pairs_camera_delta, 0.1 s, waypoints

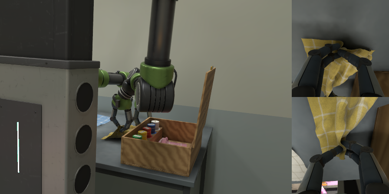R -110 137 1158, -5 98 18, 93 11 -35, 0, tips 0 -2 140, 12 9 145, -12 10 145. L -18 145 1310, -5 98 18, 92 12 -38, 0, tips 0 2 139, 12 -9 145, -12 -3 143. Base. Camera 1200, 5 -98 -18

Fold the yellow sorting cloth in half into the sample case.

R: position x=+0 y=+0 z=+0 rotation rx=-0.6 ry=-0.2 rz=-0.3 thumb thumb_x=+0 thumb_y=+13 thumb_z=-7 index index_x=+0 index_y=-14 index_z=-6 middle middle_x=+0 middle_y=-12 middle_z=-6 | L: position x=+2 y=-1 z=+1 rotation rx=+0.0 ry=+0.4 rz=+0.4 thumb thumb_x=+0 thumb_y=-12 thumb_z=-6 index index_x=+0 index_y=+17 index_z=-8 middle middle_x=+0 middle_y=+11 middle_z=-5 | base forward=+0 left=+0 turn_left=+0.0
